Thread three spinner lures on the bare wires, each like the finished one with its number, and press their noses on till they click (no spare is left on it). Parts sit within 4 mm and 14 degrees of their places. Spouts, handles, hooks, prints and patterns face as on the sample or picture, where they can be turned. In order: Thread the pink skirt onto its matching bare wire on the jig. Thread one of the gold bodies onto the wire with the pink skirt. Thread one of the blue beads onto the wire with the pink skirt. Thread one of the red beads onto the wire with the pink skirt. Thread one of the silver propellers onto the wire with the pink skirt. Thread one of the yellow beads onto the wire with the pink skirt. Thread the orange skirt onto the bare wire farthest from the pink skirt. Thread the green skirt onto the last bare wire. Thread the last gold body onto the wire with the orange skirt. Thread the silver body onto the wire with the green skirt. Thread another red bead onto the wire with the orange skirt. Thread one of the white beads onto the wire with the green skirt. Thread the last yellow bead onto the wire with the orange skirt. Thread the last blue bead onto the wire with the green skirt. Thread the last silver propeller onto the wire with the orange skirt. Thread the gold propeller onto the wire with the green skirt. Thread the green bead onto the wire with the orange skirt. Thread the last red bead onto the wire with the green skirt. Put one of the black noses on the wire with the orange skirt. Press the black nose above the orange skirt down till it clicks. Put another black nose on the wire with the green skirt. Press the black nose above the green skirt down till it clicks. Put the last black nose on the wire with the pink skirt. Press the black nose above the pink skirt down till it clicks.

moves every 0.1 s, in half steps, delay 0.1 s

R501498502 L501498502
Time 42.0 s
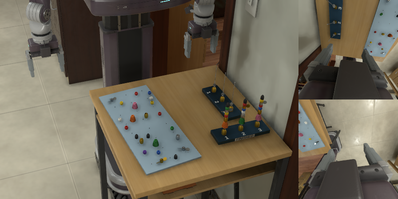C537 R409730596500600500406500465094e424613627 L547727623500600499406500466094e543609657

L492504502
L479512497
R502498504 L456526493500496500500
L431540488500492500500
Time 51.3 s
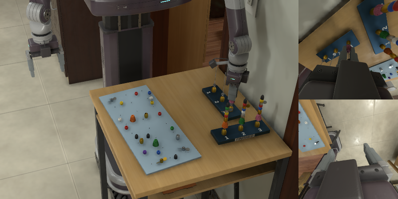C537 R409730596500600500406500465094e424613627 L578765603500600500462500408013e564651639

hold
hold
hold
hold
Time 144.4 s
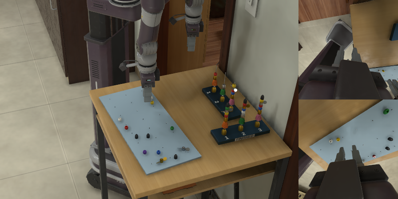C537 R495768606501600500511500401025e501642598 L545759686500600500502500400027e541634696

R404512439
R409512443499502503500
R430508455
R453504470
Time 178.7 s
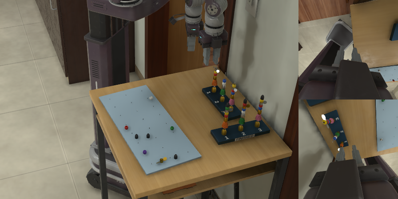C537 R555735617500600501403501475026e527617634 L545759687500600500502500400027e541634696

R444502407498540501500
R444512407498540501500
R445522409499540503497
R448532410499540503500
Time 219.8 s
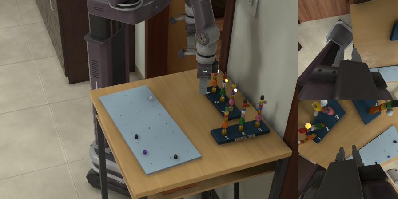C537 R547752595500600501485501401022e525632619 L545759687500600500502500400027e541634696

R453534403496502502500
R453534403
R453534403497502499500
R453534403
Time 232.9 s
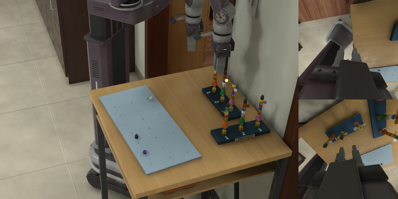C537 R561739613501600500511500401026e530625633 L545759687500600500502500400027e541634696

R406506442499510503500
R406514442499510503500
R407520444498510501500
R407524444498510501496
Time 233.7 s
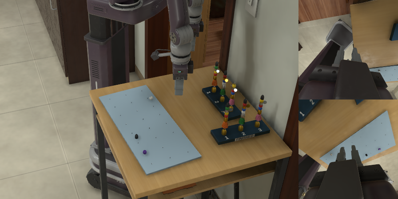C537 R521749588501600500497500400022e508628610 L545759687500600500502500400027e541634696

R410542447498510501500
R411542448498510501500
R409542449499510503500
R411542448499510503500
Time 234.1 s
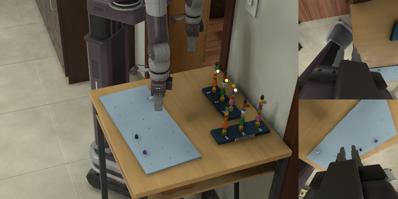C537 R505757578501600500491501400022e499634602 L545759687500600500502500400027e541634696

R418548452498508501500
R427554458498506501500
R451550473
R476538488
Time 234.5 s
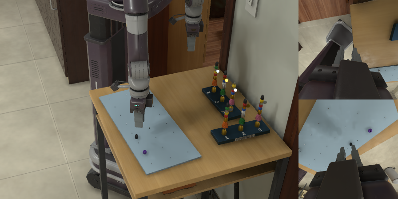C537 R490768568501600501485501401022e487645594 L545759687500600500502500400027e541634696

R492522497
hold
R499498503
hold
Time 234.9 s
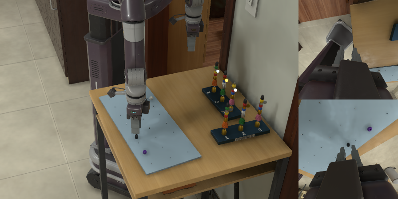C537 R488772567500600500485500401022e485650592 L545759687500600500502500400027e541634696

R499500503
R499508503
R499518503
R499528503
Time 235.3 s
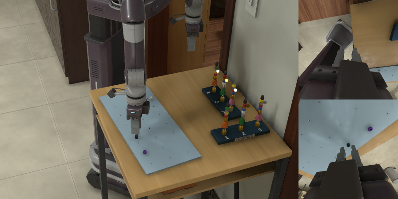C537 R488773567500600500485500401022e485651592 L545759687500600500502500400027e541634696

R499534503
R499530503
R499518503
R500506500
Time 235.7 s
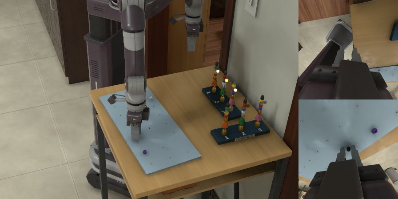C537 R488780567500600500485500401022e485657591 L545759687500600500502500400027e541634696

hold
hold
R499498503500500500487
hold
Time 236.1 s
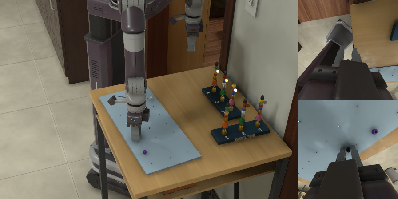C537 R488780567500600500485500401022e485658590 L545759687500600500502500400027e541634696

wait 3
R499496503500500500497
R499496503500500500505
hold
hold
R502482504
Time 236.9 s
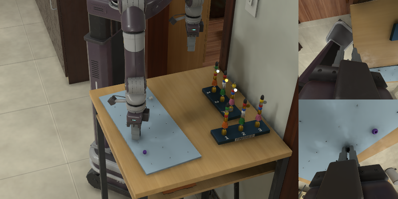C537 R488780567500600500485500401012e485658590 L545759687500600500502500400027e541634696

R507464505
R527444513
R549434522500498500500
R572440531500496500500
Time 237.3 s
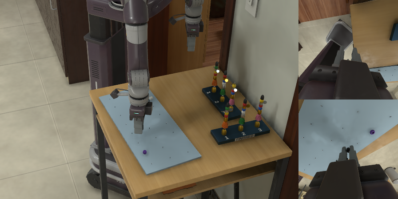C537 R493770569500600500486500401012e490648594 L545759687500600500502500400027e541634696

R587454539500494500500
R595464542502492499500
R597466541502490499500
R595466542501490497500
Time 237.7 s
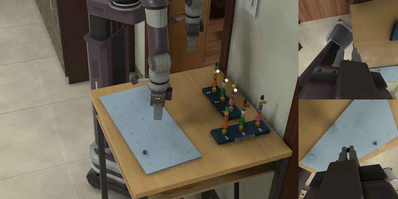C537 R510763576499600500490500400012e500642599 L545759687500600500502500400027e541634696

R596466543501490497500
R596466543502490499500
R598466543502488499500
R598466543501488497500
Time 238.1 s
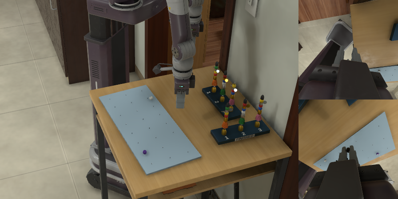C537 R529756584499600500498500400012e512637607 L545759687500600500502500400027e541634696

R596466543501490497500
R596466543502490499500
R596464543500490500500
R596466543500490500500
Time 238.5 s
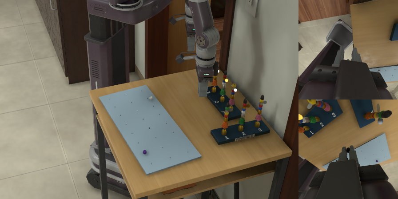C537 R550749592500600500505500400012e523633616 L545759687500600500502500400027e541634696

R596466543502490499500
R595468542502492499500
R587470539501494497500
R567476531
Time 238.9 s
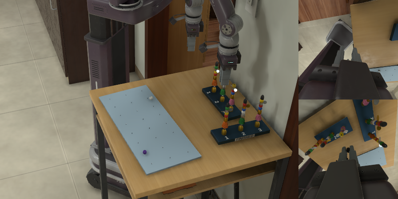C537 R569743600499600500511500401012e532633625 L545759687500600500502500400027e541634696

R545482522
R522490512
R504496504500500500500
hold
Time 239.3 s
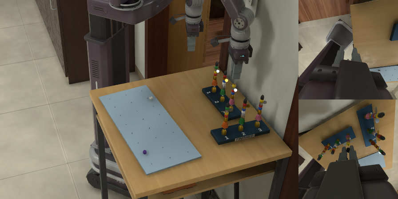C537 R578740604500600500512500401012e536633628 L545759687500600500502500400027e541634696

hold
R499510503
R499520503
R499524503
R498520501
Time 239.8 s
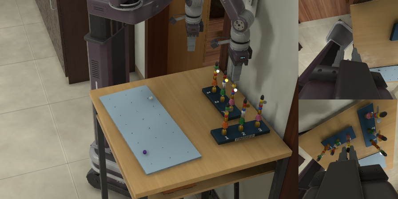C537 R578742604500600500512500401012e536635628 L545759687500600500502500400027e541634696

R498516501
R498512501500500500510
hold
hold
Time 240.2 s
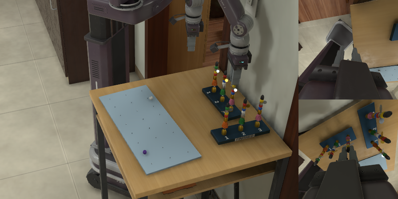C537 R578746604500600500512500401022e538638627 L545759687500600500502500400027e541634696

R499498503
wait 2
R499488503
R499480503
R499476503
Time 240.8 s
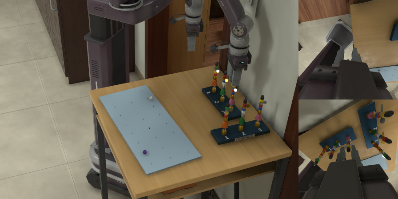C537 R578745604500600500512500401022e537637628 L545759687500600500502500400027e541634696

R501476502500500500478
hold
hold
R498504501
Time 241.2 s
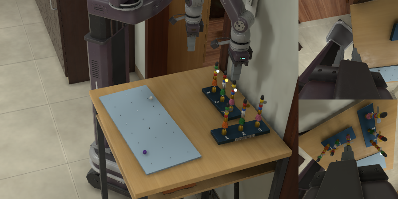C537 R578742604500600500512500401000e536635628 L545759687500600500502500400027e541634696

R498510501
R499512503
R497514504
R497518504
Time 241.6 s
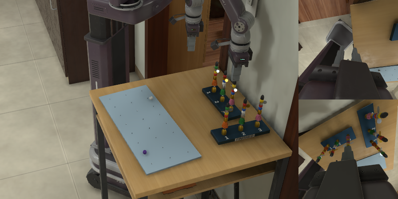C537 R578743604500600500512500401000e537636628 L545759687500600500502500400027e541634696

R496522502500500500500
R497524504
hold
R496520502
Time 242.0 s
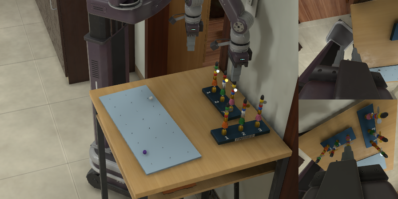C537 R578743604501600499512499401000e537637628 L544759687500600500502500400027e541634696

R496512502
R497502504
R497494504
R497492504
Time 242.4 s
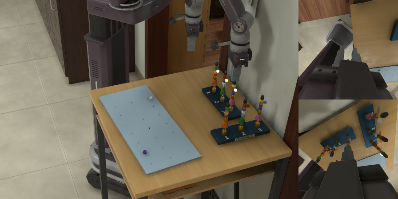C537 R578743604500600500512500401000e537636628 L545760687500600500502500400027e541634696

hold
hold
hold
R500498500500500500521
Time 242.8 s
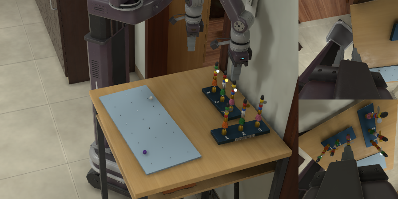C537 R578742604500600500512500401000e536635628 L545759687500600500502500400027e541634696

hold
hold
hold
hold
R499508503
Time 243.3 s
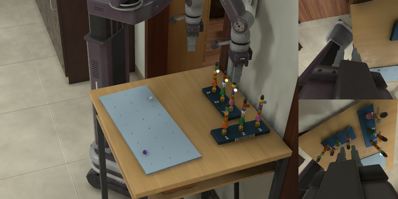C537 R578742604500600500512500401021e536635628 L545759687500600500502500400027e541634696

R499518503
R499520503
R499516503
hold
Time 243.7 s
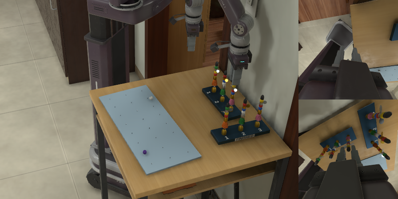C537 R578746604500600500512500401021e538638628 L545759687500600500502500400027e541634696

R496502502
hold
R499498503500500500490
hold
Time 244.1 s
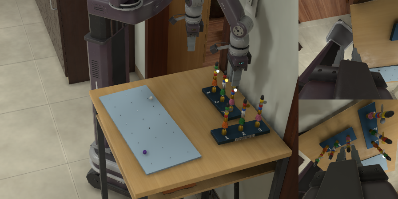C537 R578747604500600500512500401019e538639627 L545759687500600500502500400027e541634696

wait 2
R499496503
R499494503
R499490503
R499488503
hold
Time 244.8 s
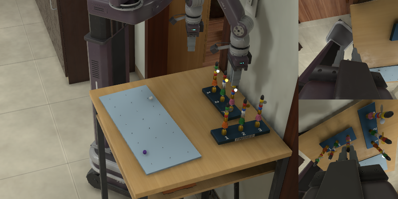C537 R578746604500600500512500401012e537638627 L545759687500600500502500400027e541634696

hold
hold
hold
R499496503500500500514
hold
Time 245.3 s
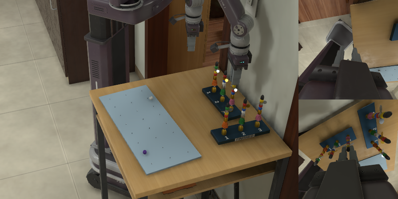C537 R578746604500600500512500401012e537638628 L545759687500600500502500400027e541634696

R497496504
hold
hold
hold
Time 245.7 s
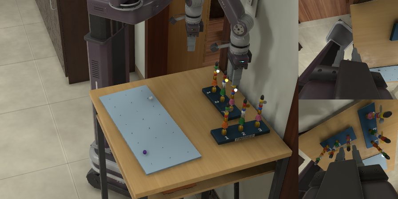C537 R578745604500600500512500401026e537638628 L545759687500600500502500400027e541634696

R499486503500500500504
R499470503500500500534
R497444504
R494424505500500500531
R487414509
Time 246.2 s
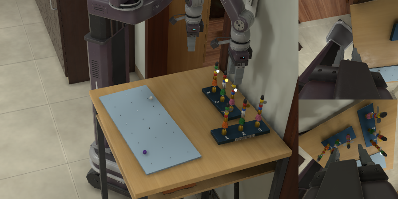C537 R577737604500600500512500401075e534630629 L545759687500600500502500400027e541634696

R479418513500500500505
R481438512
R485460510
R492480506
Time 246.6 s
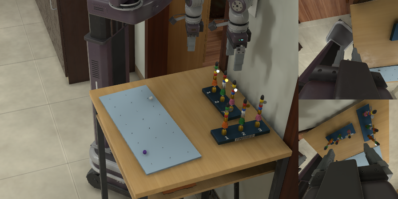C537 R574723606501600500512500401094e528620633 L545759687500600500502500400027e541634696

hold
hold
hold
hold
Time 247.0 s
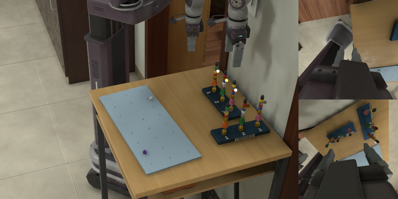C537 R573722606500600500512500401094e528620633 L545759687500600500502500400027e541634696

hold
hold
hold
hold
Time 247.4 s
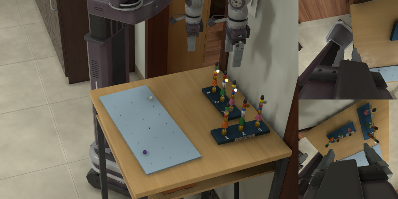C537 R573722606500600500512500401094e528620633 L545759687500600500502500400027e541634696

hold
hold
hold
hold
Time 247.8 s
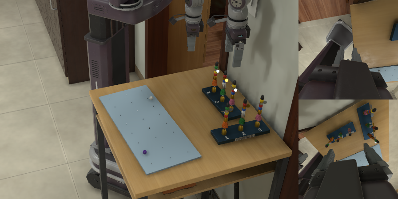C537 R573722606500600500512500401094e528620633 L545759687500600500502500400027e541634696

done
